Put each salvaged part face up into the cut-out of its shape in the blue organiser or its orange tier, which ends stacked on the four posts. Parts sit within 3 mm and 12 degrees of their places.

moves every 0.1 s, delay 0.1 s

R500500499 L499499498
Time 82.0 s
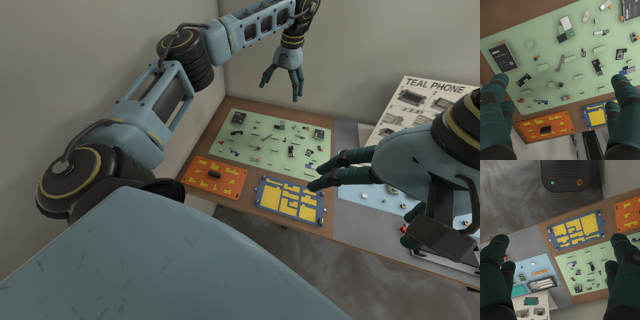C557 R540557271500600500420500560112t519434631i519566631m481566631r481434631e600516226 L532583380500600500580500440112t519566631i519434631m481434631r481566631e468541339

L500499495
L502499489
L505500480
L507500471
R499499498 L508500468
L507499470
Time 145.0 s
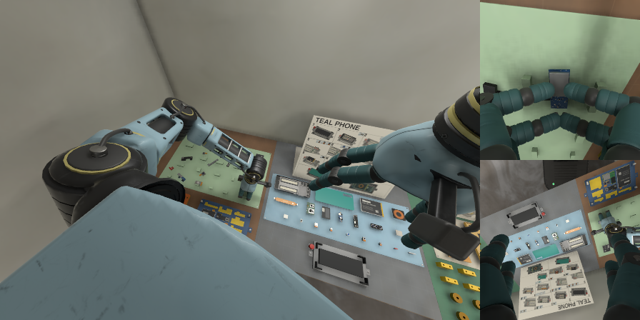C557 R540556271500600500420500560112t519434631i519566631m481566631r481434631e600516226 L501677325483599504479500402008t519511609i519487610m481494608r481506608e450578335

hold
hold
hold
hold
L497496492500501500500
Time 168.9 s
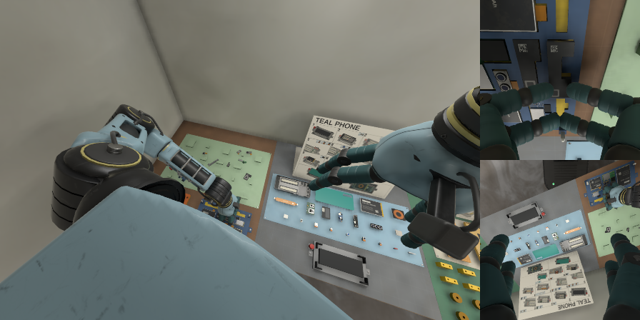C557 R540556271500600500420500560112t519434631i519566631m481566631r481434631e600516226 L487676298516599495529500596011t519514609i519486609m481494608r481507608e422578328

L500506499
L500505499
hold
L500502499
hold
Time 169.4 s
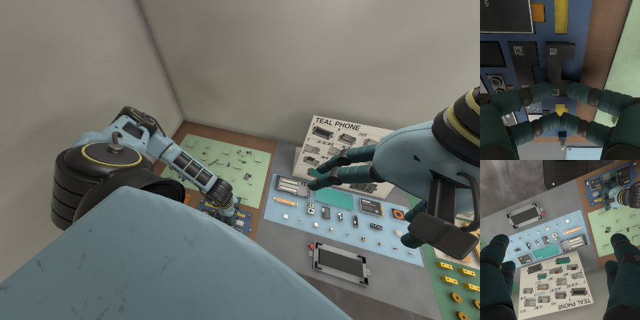C557 R540556271500600500420500560112t519434631i519566631m481566631r481434631e600516226 L487678299515599495529500596011t519513609i519486609m481494608r481507608e423579328

Lt500497498i500505497m500503498r500497498
Li500506497
Lt500496498m500504498r500496498
Li500508496m500505497r500495497
L500500499t500495497i500508495
L500498498
L500499498
Lt500496498i500507496m500504497r500496497
L500501499t500497499i500505498m500502499r500498499
L500502499t500498499i500504498m500501499r500499499
hold
Lt500497498r500498498
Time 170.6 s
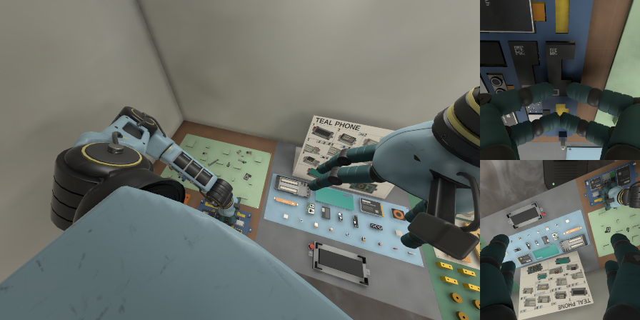C557 R540556271500600500420500560112t519434631i519566631m481566631r481434631e600516226 L487678298515599495529500596011t519514609i519486609m481494608r481506608e423579328

Li500505497m500503498r500497498
Lt500496498i500506496r500496497
Li500507496m500504497
Lt500495498m500505497r500495497
L500501499i500508495m500505496
L500499499
L500498499500501500500t500495497
Lm500505497
L501499499t500496497i500507496m500504497r500496497
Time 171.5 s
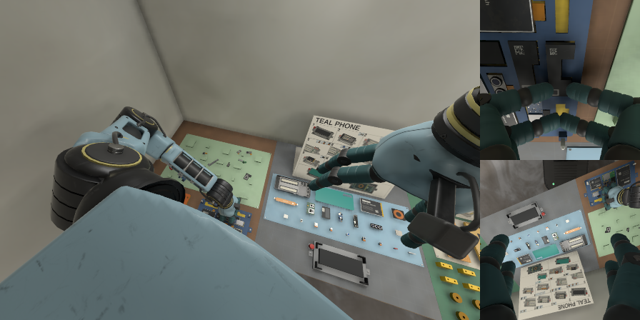C557 R540556271500600500420500560112t519434631i519566631m481566631r481434631e600516226 L487678298515599495530500596011t519513609i519486609m481494607r481506608e423579328

L500501499t500497499i500505498m500502499r500498499
L500502499t500498499i500504498m500501499r500499499
hold
L500501499
hold
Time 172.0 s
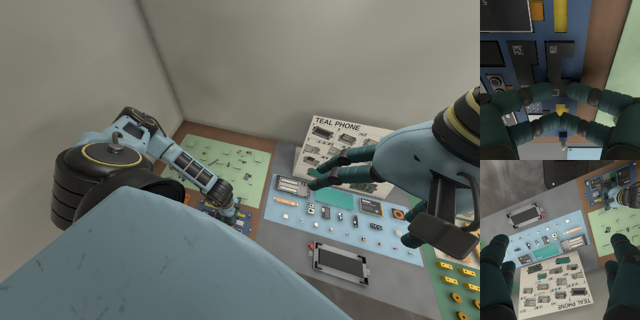C557 R540556271500600500420500560112t519434631i519566631m481566631r481434631e600516226 L487678298515599495530500595011t519513609i519486609m481494608r481507608e423579328

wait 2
Li500503498m500501499r500499499
L500499499t500499500i500501500m500501500r500499500
Lt500501500i500499500m500499500r500501500
Lt500504500i500497500m500497500r500503500
Lt500506500i500494500m500494500r500506500
Lt500504500i500496500m500490500r500510500
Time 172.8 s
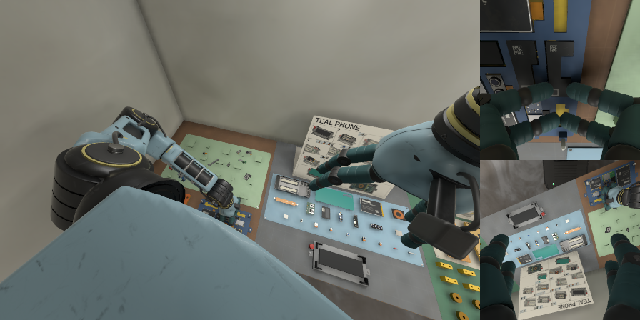C557 R540556271500600500420500560112t519434631i519566631m481566631r481434631e600516226 L488678298515599495530500595013t519514609i519485609m481492608r481508608e423579328

Li500498500m500491501r500509501
hold
L500499499
L500496499
L500492500
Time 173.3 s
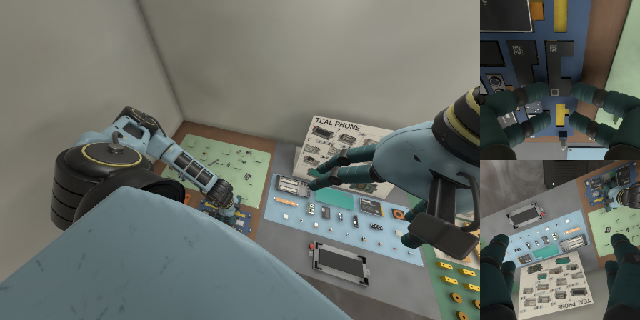C557 R540556271500600500420500560112t519434631i519566631m481566631r481434631e600516226 L488678298515599495530500595021t519518609i519481609m481483609r481517609e423579328

L498487505500497500500
L495484513500494500500t500495500i500505500m500505500r500495500
L489484529500487500500
L484485544500481500500t500495500i500505500r500495500
L479486558500475500500t500499499i500503499m500502499r500498499
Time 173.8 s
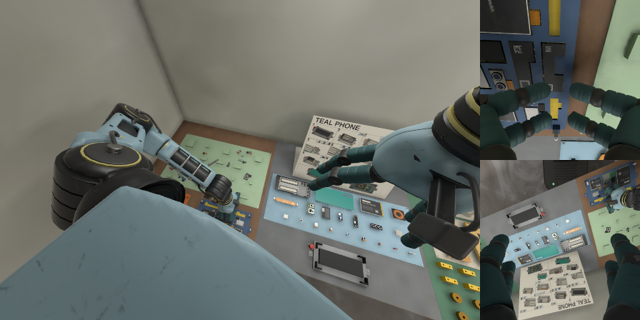C557 R540556271500600500420500560112t519434631i519566631m481566631r481434631e600516226 L486674302515599496525500597015t519515609i519484609m481485609r481515609e420576328

L475486568501471499500t500497498i500505497m500504497r500495497
L473486574501469499500t500499499i500502499m500501499r500499499
L473486577501467499500t500497499i500504498m500504498r500496498
L473488578501467500500t500500501i500499501m500499502r500501502
L473489577501467500500e493483499
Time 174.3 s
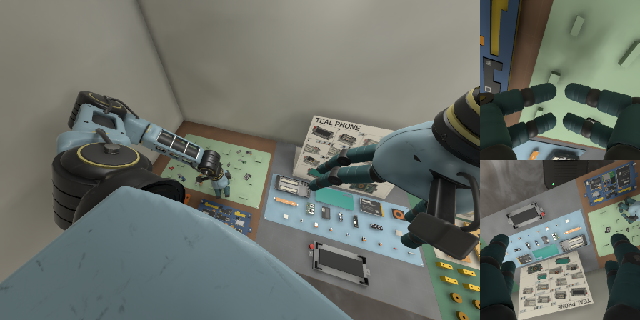C557 R540556271500600500420500560112t519434631i519566631m481566631r481434631e601516226 L478669327517599501489500599007t519512608i519489608m481489607r481511607e410565326

L474492574501468500500r500502502
L475493569501470500500i500499501
L478495560501474500500
L482496550501478500500
L487498536501484500500
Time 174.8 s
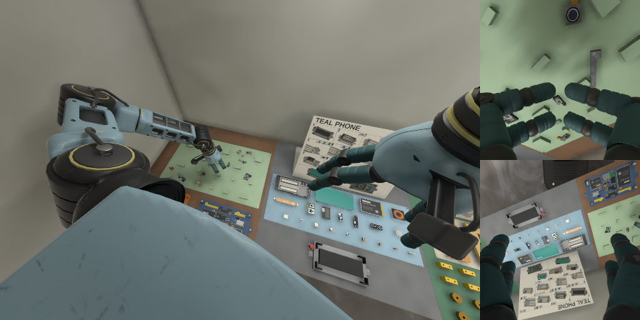C557 R540557271500600500420500560112t519434631i519566631m481566631r481434631e601516226 L468666355515599508449500586008t519512609i519488609m481488609r481512609e408561326

L492501524501489500500
L496502513
L498501505
hold
hold
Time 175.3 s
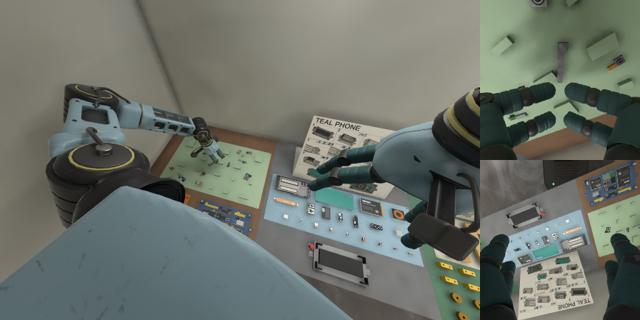C557 R540557271500600500420500560112t519434631i519566631m481566631r481434631e601516226 L465666366513599511437500578008t519512609i519488609m481488609r481512609e410562327

hold
L500505499
L500512498
L501520498
L500525498
L501526498
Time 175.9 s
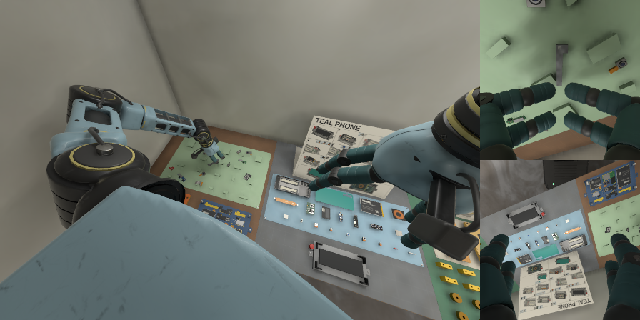C557 R540557271500600500420500560112t519434631i519566631m481566631r481434631e601516226 L464669366513599511437500578008t519512609i519488609m481488609r481512609e411563327

L500523499
L501518499
L501513499t500495500i500505500m500505500r500495500
hold
L500504499500501500500m500505500r500495500
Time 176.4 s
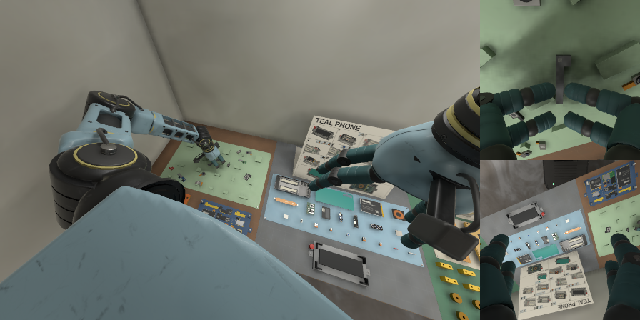C557 R540557271500600500420500560112t519434631i519566631m481566631r481434631e601516226 L465678366513599511437500578007t519511609i519488609m481488609r481511609e415568328

Lt500495500i500505500m500505500r500495500
Lt500499500i500501499m500502499r500498499
Lt500498498i500504497m500504497r500496497
Lt500496497i500507495m500506495r500494495
L500498499t500496497i500507495m500506495r500494495
L500495499t500495497i500508495
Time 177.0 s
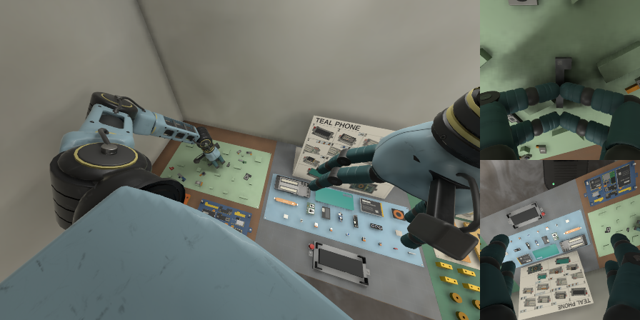C557 R540557271500600500420500560112t519434631i519566631m481566631r481434631e600516226 L465679366513599511438500578000t519507609i519492609m481494609r481506609e416568329

L500490499m500506496r500494496
L501487498
L501488498
hold
hold
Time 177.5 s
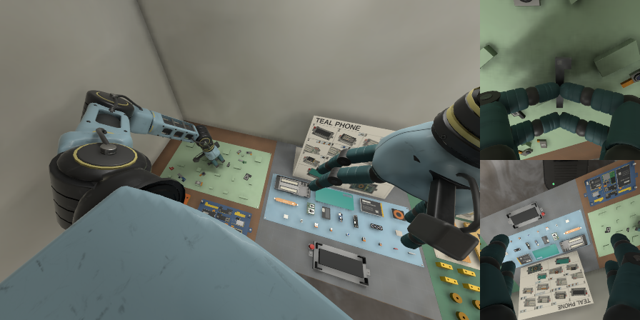C557 R540557271500600500420500560112t519434631i519566631m481566631r481434631e601516226 L465676366513599511438500578000t519507609i519492609m481494608r481506608e414567328

hold
hold
hold
hold
L500496491500503500500
L501494482500507500500
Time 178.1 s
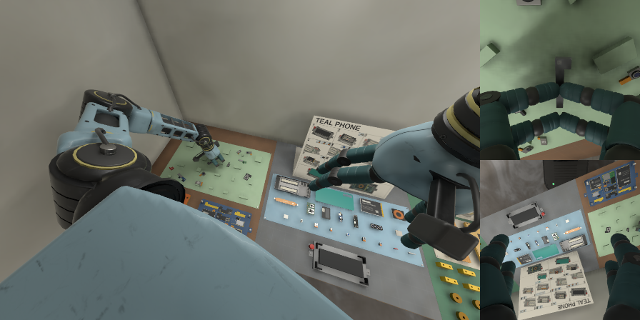C557 R540557271500600500420500560112t519434631i519566631m481566631r481434631e601516226 L465675366513599511438500578000t519507609i519492609m481494608r481506608e414566328

L502492466500515500500
L503492450500522500500
L504493433500530500500
L504493421500535500500
L505494413499539499500
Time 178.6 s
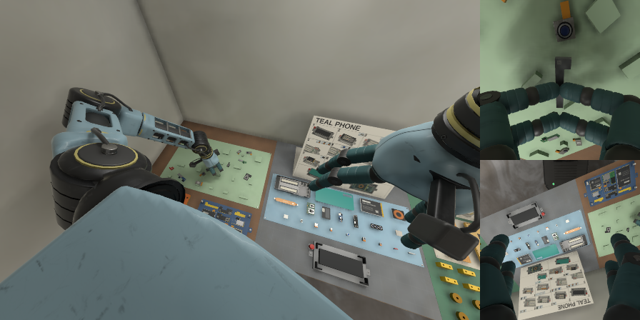C557 R540557271500600500420500560112t519434631i519566631m481566631r481434631e601516226 L466673350515599507458500591000t519507609i519492610m481494608r481506608e409564326

L505494410499541499500
L506494411499540499500
L505495415499538500500
L505499427499533500500
L504505440499527500500e508511504
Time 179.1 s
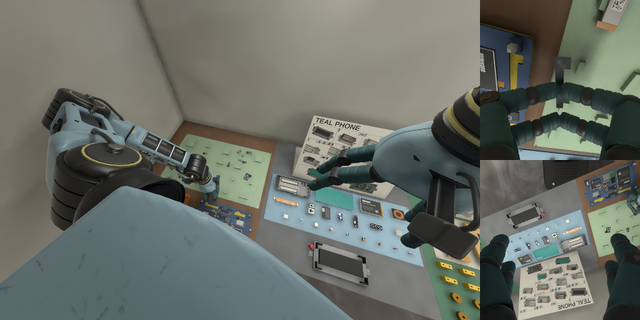C557 R541557271500600500420500560112t519434631i519566631m481566631r481434631e601516226 L467671318517599499509500600000t519507609i519492610m481494608r481506608e404562322

L503510460499518500500
L501512476499511500500
L501509488
hold
hold
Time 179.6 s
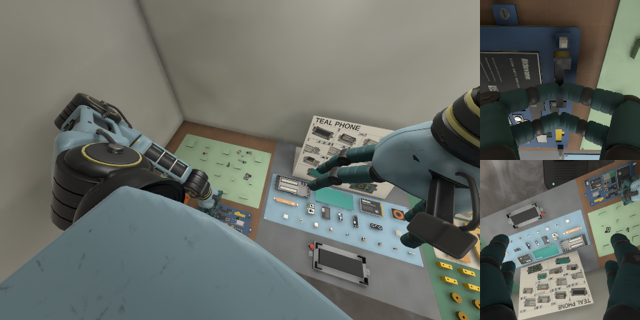C557 R541557271500600500420500560112t519434631i519566631m481566631r481434631e600516226 L468674305516598494530501595000t519507609i519492610m481494608r481506608e407566323

hold
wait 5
L500500500
hold
hold
hold
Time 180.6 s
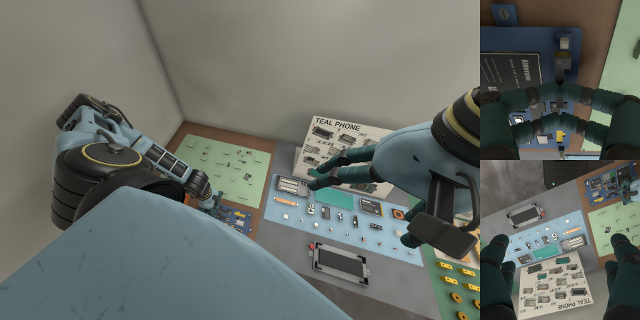C557 R541557271500600500420500560112t519434631i519566631m481566631r481434631e601516226 L468675305516598494530501595000t519507609i519492610m481494608r481506608e407566323

hold
L501503498498500501500
L501507498496500502500
L501508499495500502500t500496497i500508493
L501508499
L501506499
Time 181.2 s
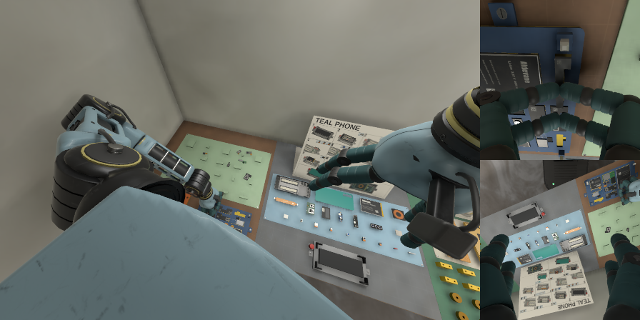C557 R541557271500600500420500560112t519434631i519566631m481566631r481434631e601516226 L468677305515598490530505595000t519507609i519492610m481494608r481506608e409567324

L500505499
hold
hold
hold
L500500499
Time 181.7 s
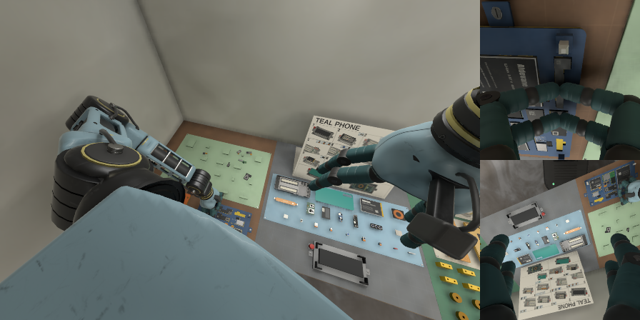C557 R540557271500600500420500560112t519434631i519566631m481566631r481434631e601516226 L468678305514598489530506595000t519507609i519492609m481494608r481506608e410569325

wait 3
L500499499
hold
Lt500497498i500507495m500504497r500496497
Lt500499499i500502498m500501499r500499499
Lt500501500i500499500m500499500r500501500
